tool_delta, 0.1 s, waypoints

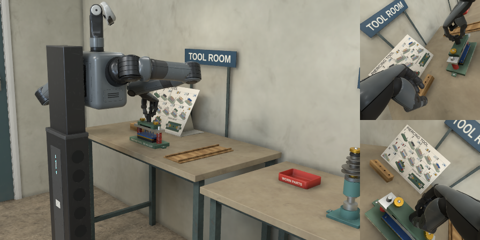R -163 432 2233, -1 100 1, 65 -1 76, 17, tips 17 27 124, 25 60 125, 6 61 124, -14 43 56. L -371 377 2446, 0 100 0, -98 0 -21, 18, tips 17 -29 124, 25 -64 125, 6 -64 125, -13 -40 67. Base. Camera 1393, 0 20 98, 100 -1 0

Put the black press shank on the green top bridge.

R499500500500499577485t504512498i499489496m500496499r500500500 L499500500500500500499t499501500i500501501m500500500r500500500 B500500499
